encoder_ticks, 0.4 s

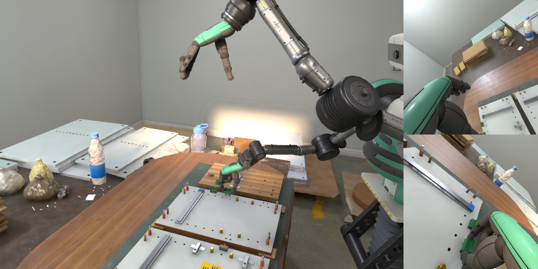R joints 26 30 -34 92 13 -70 45, 547 -207 237, 2 0 -100, 98 -20 2, 13, tips 15 27 124, 15 65 125, 7 45 62, -10 42 56, -22 42 51. L joints 108 14 -49 51 52 -103 25, 598 142 768, 0 0 -100, -100 0 0, 96, tips 15 12 123, 21 -106 124, 4 -106 125, -13 -107 122, -28 -104 102. Torso joints 409. Base. Camera 484 937 884, 15 -93 -33, -99 -16 2
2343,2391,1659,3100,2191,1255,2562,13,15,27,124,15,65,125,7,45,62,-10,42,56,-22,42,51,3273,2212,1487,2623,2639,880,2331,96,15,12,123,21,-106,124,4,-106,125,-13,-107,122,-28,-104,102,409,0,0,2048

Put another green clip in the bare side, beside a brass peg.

2339,2388,1657,3089,2185,1268,2564,0,16,39,121,17,54,122,7,45,62,-10,43,56,-21,41,51,3273,2212,1487,2622,2639,880,2330,96,15,12,123,21,-106,124,4,-106,125,-13,-107,122,-28,-104,102,409,0,0,2048
